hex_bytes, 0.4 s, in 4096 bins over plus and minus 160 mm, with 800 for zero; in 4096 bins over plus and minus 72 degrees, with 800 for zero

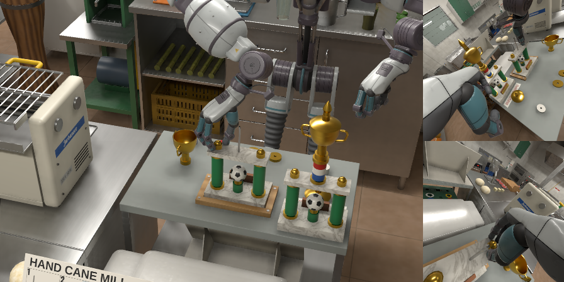R 25 1075 1491, -1 100 1, -94 -1 -34, 26, tips 21 35 153, 34 81 155, 9 81 154. L 462 989 1510, 0 100 0, 72 -1 69, 29, tips 24 -24 133, 24 -92 135, 9 -54 93. Base. Camera 1273, 0 58 81, 100 0 0

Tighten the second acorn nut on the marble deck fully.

7EF8048027FE7FD2C7C7D800800800800800800800800800800800800800800800BFE800800800800800800800800800800800800
